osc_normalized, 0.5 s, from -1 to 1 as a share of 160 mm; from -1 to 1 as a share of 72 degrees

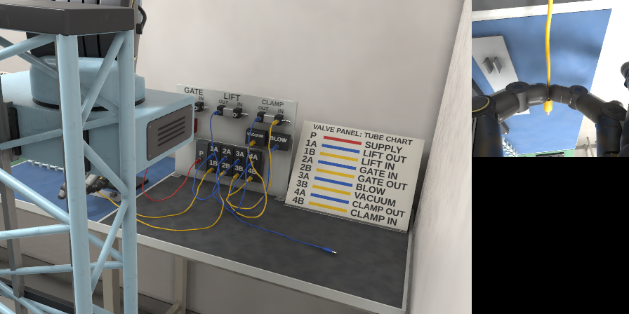R 580 428 903, -5 28 -96, -99 12 9, 0, tips 0 -14 158, 30 97 175, 0 7 161, -30 97 176. Camera -487 -442 1528, 88 33 -34, 37 -93 6

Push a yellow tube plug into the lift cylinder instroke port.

[0.050, -0.080, 0.061, -0.002, 0.003, -0.044, 1.00, 0.000, 0.000, 0.000, 0.000, 0.000, 0.000, 0.000, 0.000, 0.000, 0.000, -0.013, 0.004]
